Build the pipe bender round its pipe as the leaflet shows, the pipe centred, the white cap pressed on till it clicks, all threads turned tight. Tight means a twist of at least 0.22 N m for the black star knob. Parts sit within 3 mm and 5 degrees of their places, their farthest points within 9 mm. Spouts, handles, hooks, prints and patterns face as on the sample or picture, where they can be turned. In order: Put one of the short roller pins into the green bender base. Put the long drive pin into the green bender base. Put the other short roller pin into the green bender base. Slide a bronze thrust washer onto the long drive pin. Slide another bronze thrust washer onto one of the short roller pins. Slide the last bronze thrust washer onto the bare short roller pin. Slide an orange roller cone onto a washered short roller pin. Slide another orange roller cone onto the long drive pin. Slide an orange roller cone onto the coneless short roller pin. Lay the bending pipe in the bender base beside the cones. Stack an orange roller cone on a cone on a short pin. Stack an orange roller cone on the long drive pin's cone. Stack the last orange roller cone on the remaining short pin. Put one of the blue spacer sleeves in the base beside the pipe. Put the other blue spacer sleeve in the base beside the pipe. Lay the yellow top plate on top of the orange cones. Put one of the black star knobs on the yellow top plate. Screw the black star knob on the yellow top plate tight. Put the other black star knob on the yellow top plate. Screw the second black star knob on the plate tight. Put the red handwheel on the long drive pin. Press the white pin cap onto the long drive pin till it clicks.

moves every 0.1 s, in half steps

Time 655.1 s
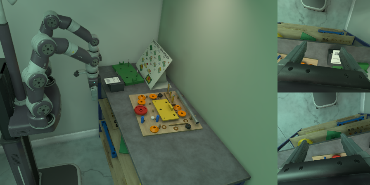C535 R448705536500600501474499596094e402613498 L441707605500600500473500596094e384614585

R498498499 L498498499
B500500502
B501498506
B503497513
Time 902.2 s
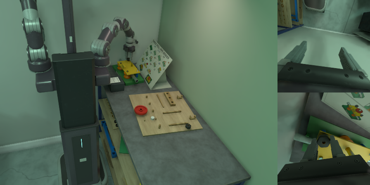C535 R496740727501600500580499440037e477643673 L330677648500600500405500467094e353585593

R496498499501604499500
R496498499501612499500
R496496499501614499500
R494496500503616500500
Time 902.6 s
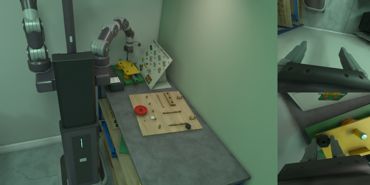C535 R496740726501600500527499404037e477643673 L330677648500600500405500467094e353585593

R496496501503616500500
R496496501503614500500
R496496501504614499500
R496496501503614497500
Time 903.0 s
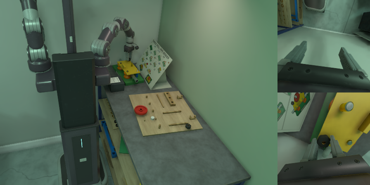C535 R496740726501600499440500420037e477643673 L330677648500600500405500467094e353585593

R496496501503614497500
R496496501504614499500
R496496501504614499500
R496496501503616497500
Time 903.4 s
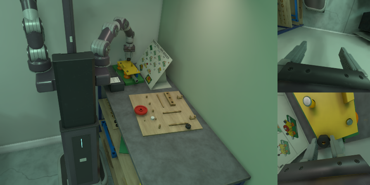C535 R496740726500600500401500489037e477643673 L330677648500600500405500467094e353585593

R496496501501614499500
R496496501503614497500
R496496501503614497500
R496496501501614499500
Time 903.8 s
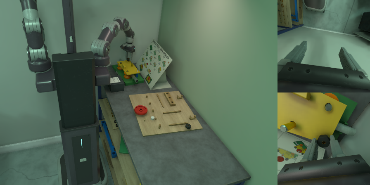C535 R496740726501600500417500555037e477643673 L330677648500600500405500467094e353585593

R497496500501616499500
R497496500501616499500
R497496500501616499500
R497496500501614499500
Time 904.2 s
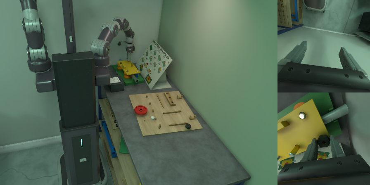C535 R496740726501600500493500600037e477643673 L330677648500600500405500467094e353585593

R497496500501614499500
R497496500501612499500
R497496500501584499500
R497496500501540499500
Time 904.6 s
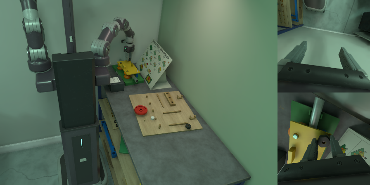C535 R496740726501600499561500579037e477643673 L330677648500600500405500467094e353585593

hold
hold
R497496500503500500510
R497496500503500500509
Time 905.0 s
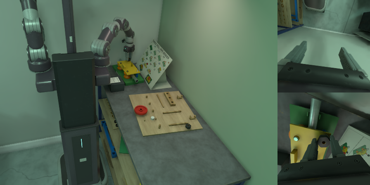C535 R496740726501600499565500576037e477643673 L330677648500600500405500467094e353585593

hold
hold
hold
R500496497500468500500
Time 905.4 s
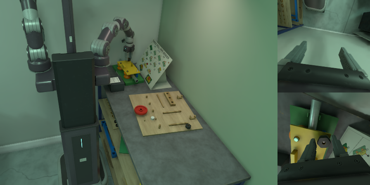C535 R495740727500600500565500576046e477643673 L330677648500600500405500467094e353585592

R499496499500424500500
R499496499500396500500
R497498497500388500500
R499498496500386500500
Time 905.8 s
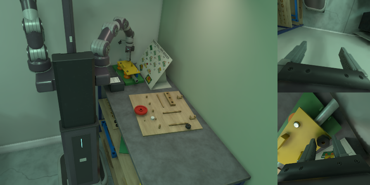C535 R495739727501600500516500599046e477643673 L330677648500600500405500467094e353585592

R500496497499388501500
R500496497499388501500
R499498499500388500500
R497498497500386500500
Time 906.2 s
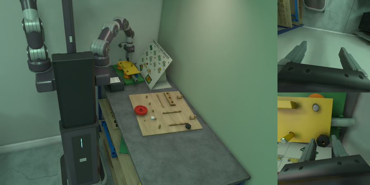C535 R496739727501600500440500580046e477643673 L330677648500600500405500467094e353585592

R499496499500386500500
R500496497499388501500
R500498497499388501500
R499498496500386500500
